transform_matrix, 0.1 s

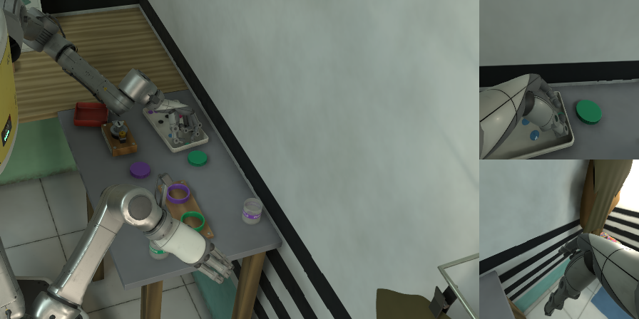R 570 -241 1014, 32 38 -87, 77 -64 0, 104, tips 9 -10 133, 25 112 135, 7 113 135, -11 113 131. L 548 351 821, 30 -47 -83, -85 -53 0, 6, tips 17 -35 123, 18 -67 124, 7 -47 80, -11 -43 71. Camera 454 -1177 2162, 12 73 -67, 99 -6 12
right matrix: 0.556 0.766 0.322 0.570 0.664 -0.642 0.383 -0.241 0.500 0.000 -0.866 1.014; gripper: 0.104; thumb: 0.009 -0.010 0.133; index: 0.025 0.112 0.135; middle: 0.007 0.113 0.135; ring: -0.011 0.113 0.131
left matrix: 0.439 -0.848 0.297 0.548 -0.703 -0.530 -0.473 0.351 0.559 -0.001 -0.829 0.821; gripper: 0.006; thumb: 0.017 -0.035 0.123; index: 0.018 -0.067 0.124; middle: 0.007 -0.047 0.080; ring: -0.011 -0.043 0.071

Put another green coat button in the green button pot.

right matrix: 0.556 0.766 0.322 0.570 0.664 -0.642 0.383 -0.241 0.501 0.001 -0.866 1.014
left matrix: 0.439 -0.848 0.298 0.548 -0.703 -0.530 -0.473 0.349 0.559 -0.002 -0.829 0.812; thumb: 0.017 -0.034 0.123
